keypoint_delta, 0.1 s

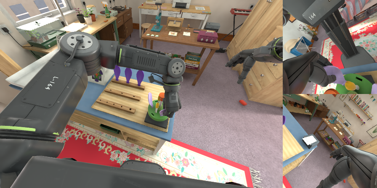R 356 256 307, 0 100 0, 12 0 99, 81, tips 13 -10 103, 18 89 104, 3 90 105, -11 90 102, -24 88 86. L 108 416 224, -5 100 8, -14 -8 99, 7, tips 12 -28 104, 19 -48 105, 4 -47 105, -9 -36 47, -18 -35 43. Base. Head 7 52. Camera 588, 0 79 62, 100 0 0

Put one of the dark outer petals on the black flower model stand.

R500500500 L501471498499500509502501491t501504500i500495500m501494500r500502506l500502505 B500500500
